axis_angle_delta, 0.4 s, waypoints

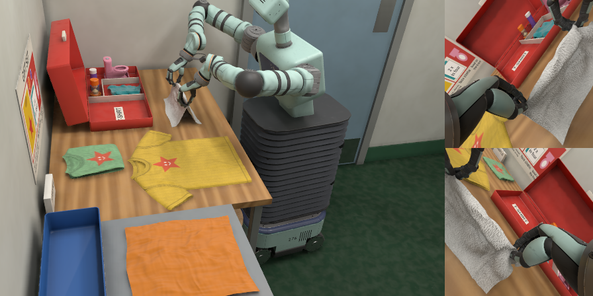R 503 -191 872, 0 0 -100, 99 12 0, 0, tips 14 35 102, 18 48 104, 4 48 104. L 511 5 871, 0 0 -100, -96 27 0, 0, tips 14 -36 102, 18 -47 104, 4 -48 104. Base. Camera 985 1469 1671, -34 -77 -55, -93 36 7

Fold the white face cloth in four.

right position: 2.6 -0.8 5.3; gripper: 0.0; thumb: 0.0 0.7 -0.2; index: 0.0 -0.6 -0.2; middle: 0.0 -0.1 0.0
left position: 3.4 -0.8 5.2; rotation: 0.06 0.11 -0.99 1.2; thumb: 0.0 -0.7 -0.3; index: -0.1 0.6 -0.2; middle: -0.1 0.1 0.0
base: 0.0 0.0 0.0
